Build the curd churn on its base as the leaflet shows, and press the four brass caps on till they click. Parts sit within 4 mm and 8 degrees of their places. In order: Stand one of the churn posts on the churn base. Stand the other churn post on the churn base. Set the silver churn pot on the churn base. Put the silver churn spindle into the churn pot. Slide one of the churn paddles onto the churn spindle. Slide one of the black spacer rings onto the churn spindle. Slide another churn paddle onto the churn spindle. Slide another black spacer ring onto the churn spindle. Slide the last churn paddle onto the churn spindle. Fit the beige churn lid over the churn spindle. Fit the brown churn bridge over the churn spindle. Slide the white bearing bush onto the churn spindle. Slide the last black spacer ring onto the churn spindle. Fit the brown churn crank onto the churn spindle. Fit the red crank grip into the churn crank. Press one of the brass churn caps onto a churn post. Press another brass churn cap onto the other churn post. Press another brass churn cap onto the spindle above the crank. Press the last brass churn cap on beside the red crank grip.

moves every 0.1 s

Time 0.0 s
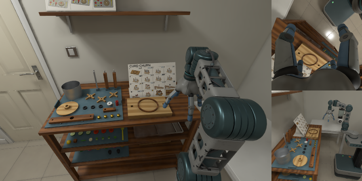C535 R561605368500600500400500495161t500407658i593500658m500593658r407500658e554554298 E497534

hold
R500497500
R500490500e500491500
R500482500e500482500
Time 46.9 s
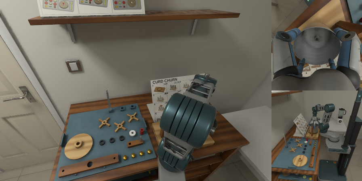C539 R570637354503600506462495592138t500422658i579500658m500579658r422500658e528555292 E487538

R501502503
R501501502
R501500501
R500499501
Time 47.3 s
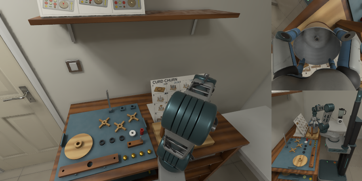C539 R570637355503600506462495592138t500422658i579500658m500579658r422500658e529554293 E487538

hold
R500499500i465499501r535499500
Ri465499501r535499500
Ri465499501r535499500
R500500502i465499501r535499500
R500501504i465499501r535499500
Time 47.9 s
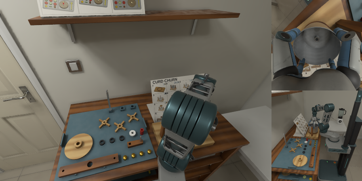C539 R570638355503600506462495592138t500422658i579500658m500579658r422500658e529554294 E487538

R501502505i465499501r535499500
R501502504501500500500i465499501r535499500
R501503503i465499501r535499500
R500503501i465499501r535499500
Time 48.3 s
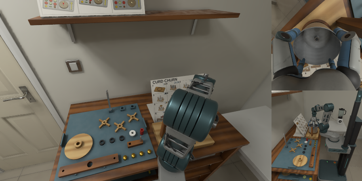C539 R571639357503600507462495592138t500422658i579500658m500579658r422500658e530554295 E487538

R500504500i465499501r535499500
R500505500i465498501r535499500
R500505499i465498501r535498500
R500505500i465498501r535498500
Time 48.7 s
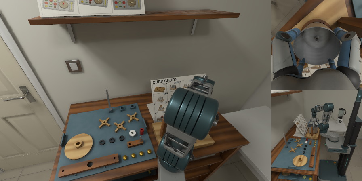C539 R571642357503600507462495592138t500422658i579500658m500579658r422500658e531553296 E487538

Ri465498501r534498500
Ri465498501r534498500
Ri465498501r535498500
Ri465498501r535498500
R500501499t500519502i472499502m500473502r528499502
Rt500507501i490499502m500490502r510500502
Rt500499500i501500500m500501500r499500500
Rt500497500i503500500m500503500r497500500
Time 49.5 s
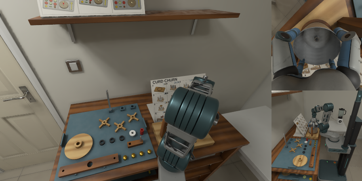C539 R571642357502600507462495592141t500421657i580500658m500581658r420500658e531553296 E487538

Rt500495500i504500500m500504500r496500500
Rt500491500i510500500m500510500r491500500
Rt500492500i508500500m500509500r492500500
Ri504500500m500503500r495500500
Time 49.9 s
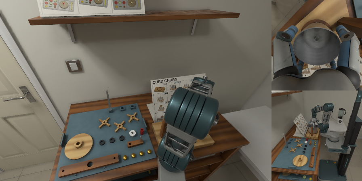C539 R571643357503600507462495592160t500412657i589500658m500590658r412500658e531553296 E487538

R500499500
R500496500
R500492500
R500489500m500500499
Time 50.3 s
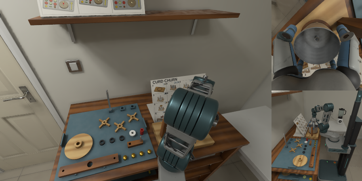C539 R571641357503600507462495592160t500410657i590500658m500589658r410500658e531554296 E487538

R500488501
R500492500
hold
R500499500
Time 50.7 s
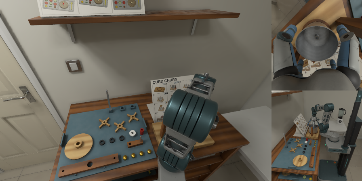C539 R571638357503600507462495592160t500410657i590500658m500589657r410500658e530554295 E487538

hold
Rt500505500i497500499m500495500r504500500
R499493502t500512500i489500499m500487500r512500500
R498485504t500512500i489500500m500488500
R493480512t500512500i489500500m500488500r511500500
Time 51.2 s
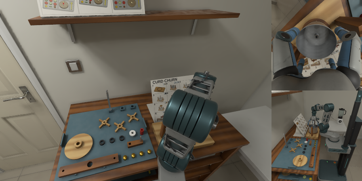C539 R570634358503600507462495592139t500421658i581500658m500579658r420500658e530554295 E487538

R487479521t500512500i488500500m500488500r510500500
R476481529499501501500t500512500i489500500m500488500r511500500
R467484531t500512500i489500500m500488500r511500500
R458488528500502502500t500512500i489500500m500488500r511500500
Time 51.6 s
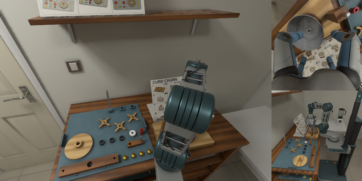C539 R561626369502600506463495593110t500436658i568500658m500565658r432500658e530553299 E487538

R452490522500502502500t500512500i489500500m500488500r511500500
R449492516499502501500t500512500i489500500m500488500r511500500
R448493514499503501500t500512500i488500500m500488500r511500500
R448493514499503502500t500512500i488500500m500488500r512500500
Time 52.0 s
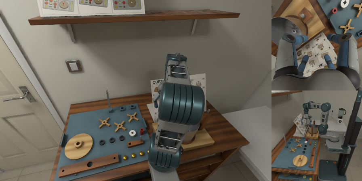C539 R540623377501600504467496594080t500452658i555500658m500551658r445500658e525552303 E487538

R448493515499503502500t500512500i488500500m500488500r512500500
R449494515499503501500t500513500i487500500m500488500r513500500
R448494516499503501500t500513500i487500500m500487500r513500500
R449493516499503501500t500513500i487500500m500487500r514500500
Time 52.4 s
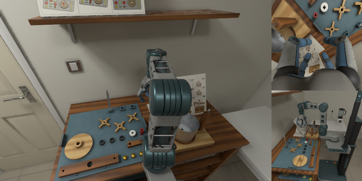C539 R518620383500600503472498596049t500468658i540500658m500536658r460500658e520552309 E487538

R449492517499503501500t500506500i487500500m500487500r514500500
R449492516499502500500t500505500i487500500m500494500r513500500
R449493515499502500500i494500500m500495500r507500500
R448493515500502500500t500502499i498500499m500497499r503500499
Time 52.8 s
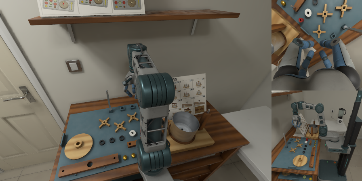C539 R496616390500600500476500597030t500476658i525500658m500525658r475500658e511554319 E487538

R448494516500502500500i498500499r502500499
R448495516m500499500
R449497516i498500500
R452498516
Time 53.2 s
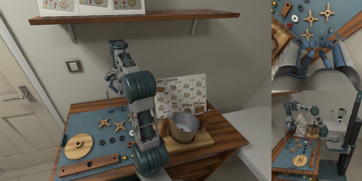C539 R474614396500600500478500597027t500477657i524500657m500523657r476500657e500560330 E487538

R454499515
R460501514t500500501
R467501511
R479500508
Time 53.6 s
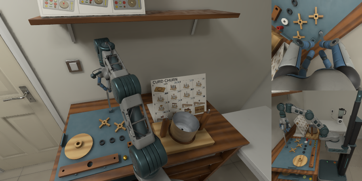C539 R456614401501600500477500597028t500477658i523500657m500523658r477500657e489571341 E487538

R489500505
R495500503
R497500502
R498500502
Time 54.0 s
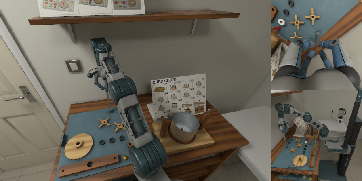C539 R453614403500600500477500597028t500477658i523500657m500523658r477500657e486576345 E487538

R498500501
hold
R500500500
hold
hold
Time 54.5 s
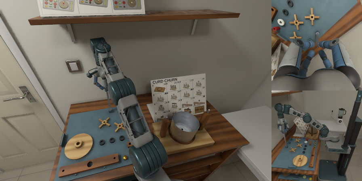C539 R452614403500600500477500597028t500477658i523500657m500523658r477500657e485577345 E487538

R499506504
R498514507500501500500
R499524506
R500530502
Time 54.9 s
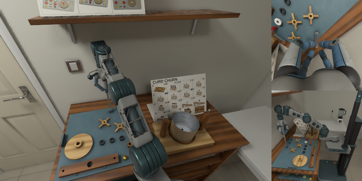C539 R452620405500600500478500598028t500477658i523500657m500523658r477500657e485577345 E487538

R500535499
R499538500
R500534500
R500526499500500500500
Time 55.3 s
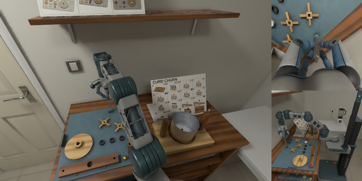C539 R452635405500600500478500598027t500477658i523500657m500523658r477500657e486573342 E487538

R501518500
R501513501
R500506500
hold
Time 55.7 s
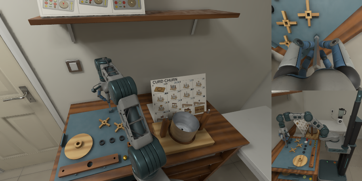C539 R452641405500600500478500598027t500477658i523500657m500523658r477500657e486573342 E487538

hold
hold
Rt500506500i495500500m500495500r505500500
hold
Rt500506500i495500500m500495500r505500500
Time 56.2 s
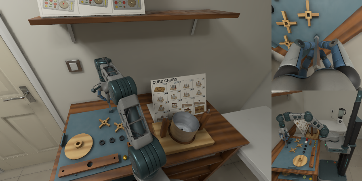C539 R452641405500600500478500598020t500481658i520500657m500520658r480500657e486573342 E487538

Rt500506500i495500500m500495500r505500500
Rt500506500i495500500m500495500r505500500
Rt500506500i495500500m500494500r505500500
Rt500502499i495500500m500497500r505500500
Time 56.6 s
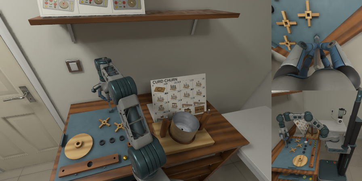C539 R452641405500600500478500598009t500487659i515500658m500516658r485500658e486573342 E487538

Ri495500500m500499499r501500500
R500501500t500509495i490500494m500487493r511500494
Rt500517491i480500487m500477486r521500487
R500500500t500522487i472500480m500469479r529500480
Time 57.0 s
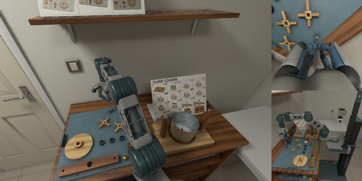C539 R452641405500600500478500598007t500489657i513500657m500514658r487500657e486573342 E487538

R500494500m500470480
R500488500t500520488
R501482500
R502478500
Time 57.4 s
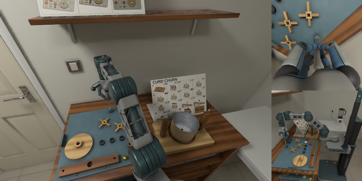C539 R452637405500600500478500598006t500489657i512500657m500514657r487500657e486573342 E487538

R506477498
R513478494
R527480489
R540482484
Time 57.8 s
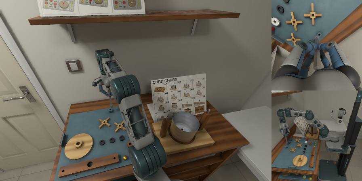C539 R458628403500600500478500598006t500489657i512500657m500514657r487500657e491568339 E487538

R548484481
R551485480
R551486479
R552485479
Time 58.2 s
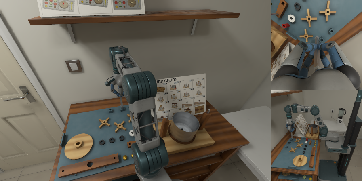C539 R478621394500600500478500598006t500489657i512500657m500514657r487500657e503558326 E487538

R552484479e522488472
R552484480499501500500
R551484480
R552485480499501499500
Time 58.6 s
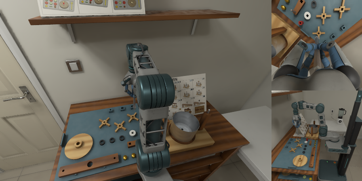C539 R500615386499600500479500598006t500489657i512500657m500514657r487500657e513553315 E487538

R552485480
R552485479
R553485479
R553486480500501500500
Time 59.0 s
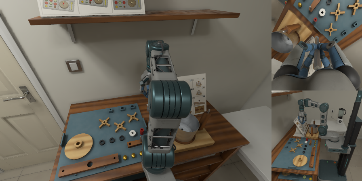C539 R522609377500600500479500598006t500489657i512500657m500514657r487500657e520552305 E487538

R552485480
R552485480
R552485480
R552485480
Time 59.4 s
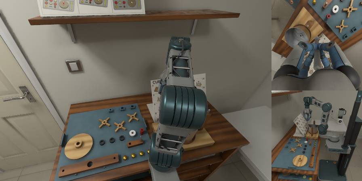C539 R544603368499600501480499598006t500489657i512500657m500514657r487500657e527553299 E487538

R551486480
R549487481
R542491485
R535496488t500519489
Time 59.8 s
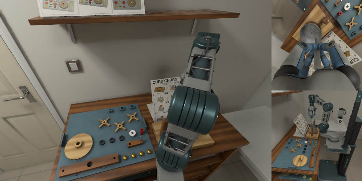C539 R564598360499600501480499598006t500489657i512500657m500514657r487500657e532553298 E487538

R524504493
R516510497
R508511500
R503509501e496499503
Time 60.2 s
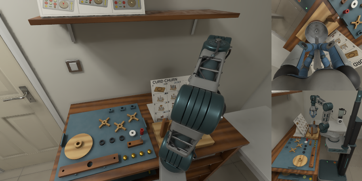C539 R572601359499600500480500598006t500489657i512500657m500514657r487500657e535553299 E487538

R501506501e496499503
R499504501e498500501
R500502501
R501501501
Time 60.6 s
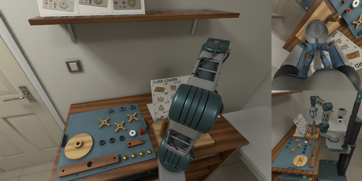C539 R572603359500600500480500598006t500489657i512500657m500514657r487500657e534553299 E487538

hold
R500500500
hold
hold
R499509499
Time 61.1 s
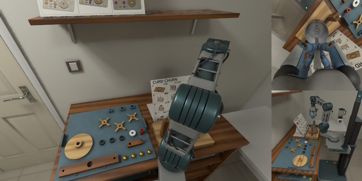C539 R572604359500600500480500598006t500489657i512500657m500514657r487500657e534553299 E487538

R499519497
R499531497
R500538499500500500500
R500539500
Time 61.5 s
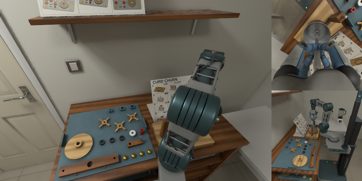C539 R572616358500600500480500598006t500489657i512500657m500514657r487500657e533553298 E487538

R500535500
R499528499
R500520499
R500512500t500518489i472501480m499470480r528501480
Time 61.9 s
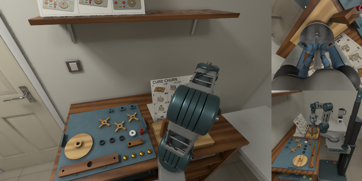C539 R572628358500600500480500598006t500489657i512500657m500514657r487500657e533553298 E487538

R500508500
R500511500
R500513500t500520488i473500482r527500482
R500515500
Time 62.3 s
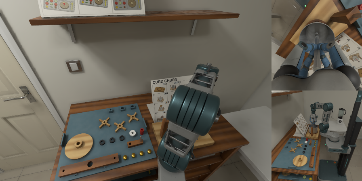C538 R572628359500600501480499598005t500490657i512500656m500514657r487500656e533553299 E487538

R500518500
hold
hold
hold
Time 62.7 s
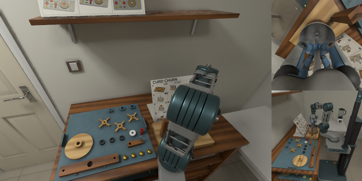C538 R572630359500600501480499598005t500490657i512500656m500514657r487500656e533553299 E487538

hold
R499503500
R499494501
R500479501
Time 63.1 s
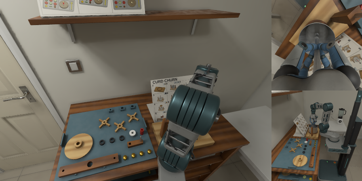C539 R572629358500600500480500598005t500490657i512500657m500514657r487500657e533553298 E487538

R500464500
R500459500
R501460502
R501465502
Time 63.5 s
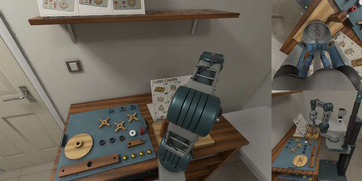C539 R572614359500600500480500598005t500490657i512500657m500514657r487500657e533553298 E487538

R500471501
R500480501
R500487501
R500493500
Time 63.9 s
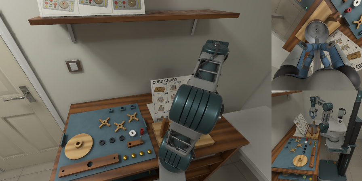C539 R572604359500600500481500598005t500490657i512500657m500514657r487500657e534553299 E487538

hold
hold
hold
R500509498
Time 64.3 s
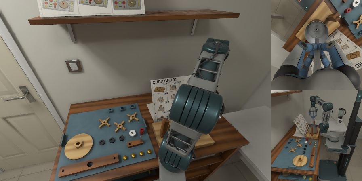C539 R572604359500600500480500598005t500490657i512500657m500514657r487500657e534553299 E487538

R499519497
R498530497
R499537498
R500539499
